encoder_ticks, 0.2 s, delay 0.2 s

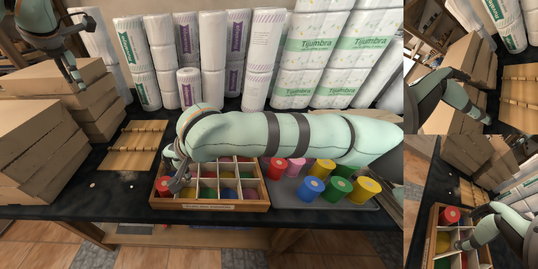R joints 105 25 -68 105 92 -81 69, 406 156 120, 2 -2 -100, 49 87 -1, 59, tips 13 4 105, 18 75 105, 3 75 106. L joints 151 93 -118 96 -140 122 -141, 503 453 303, 0 0 -100, -50 -87 0, 81, tips 12 10 103, 18 -89 104, 3 -90 105. Torso joints 174. Base. Head 14 29. Camera 195 25 448, 73 21 -65, 24 -97 -5
3244,2328,1275,3244,3096,1126,2831,59,13,4,105,18,75,105,3,75,106,3771,3106,708,3139,458,3431,445,81,12,10,103,18,-89,104,3,-90,105,174,0,0,2048,2208,2375

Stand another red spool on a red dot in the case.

3168,2493,1310,3327,3123,1126,2774,59,13,3,105,18,75,105,3,76,106,3767,3107,708,3140,459,3427,448,81,12,10,104,18,-89,105,3,-90,105,175,0,0,2048,2208,2375
